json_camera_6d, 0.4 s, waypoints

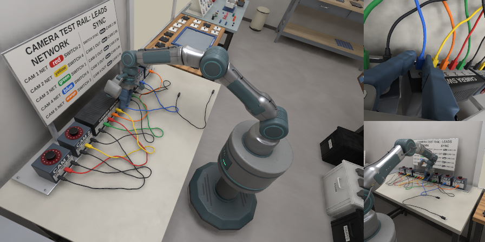R -302 -75 1059, -31 84 45, -24 39 -89, 20. Base. Camera 842, 17 -65 -74
{"arm": {"position": [-0.302, -0.075, 1.059], "rotation": [0.921, 0.379, -0.084, -0.240, 0.386, -0.891], "gripper": 0.020}, "base": [0.000, 0.000, 0.000]}

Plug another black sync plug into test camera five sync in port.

{"arm": {"position": [-0.269, -0.104, 1.047], "rotation": [0.896, 0.425, -0.131, -0.300, 0.361, -0.883], "gripper": 0.034}, "base": [0.000, 0.000, 0.000]}
